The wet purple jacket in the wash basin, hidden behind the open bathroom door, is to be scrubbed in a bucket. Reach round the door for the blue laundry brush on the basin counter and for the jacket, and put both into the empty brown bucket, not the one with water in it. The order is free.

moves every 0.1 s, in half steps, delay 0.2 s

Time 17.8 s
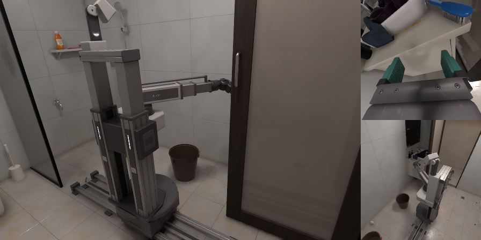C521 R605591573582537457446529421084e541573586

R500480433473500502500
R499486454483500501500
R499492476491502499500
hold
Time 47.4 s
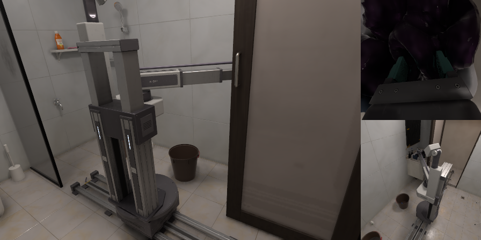C521 R670582553564564458445500416065e614551570

R500500500500500500490
R502500501500500500490
R502502501500500500490
R500502500500500500490
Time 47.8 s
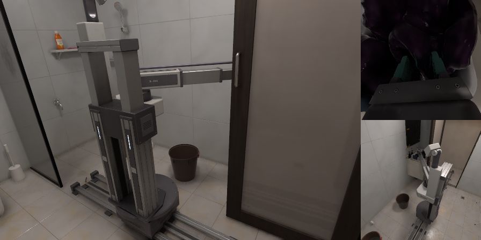C521 R670582553564564458445500416047e614551570

R500502500500500500490
R501500498500500500490
R501500498500500500490
R500500500500500500490
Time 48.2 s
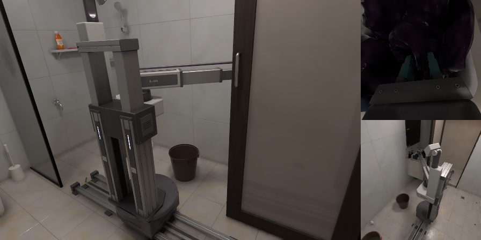C521 R670582553564565458445500416031e614551570

R500500500500500500490
R500500500500500500490
R500500500500500500490
R500502500500500500490
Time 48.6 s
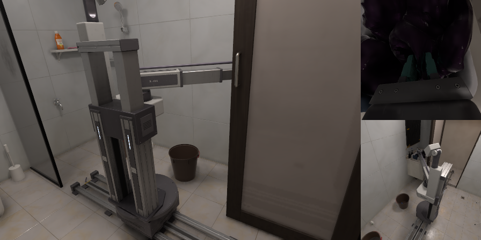C521 R670582553564564458445500416023e614551570

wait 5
R500498500
R502494501e500494500
R502486501e500486500
R500478500e500478500
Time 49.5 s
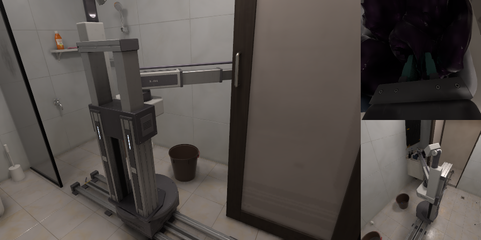C521 R670582552564564458445500417022e614551570

R500470500e498470499
R500464500e500464500
R500458500e500458500
R498452499e497456501
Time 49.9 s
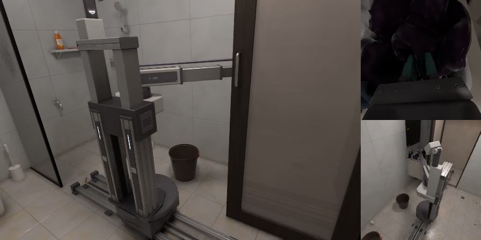C521 R670577553564564458445500417022e614547570

R500444500e496454502
R499438502e493454503
R499442502e496454502
R498444499e497454501
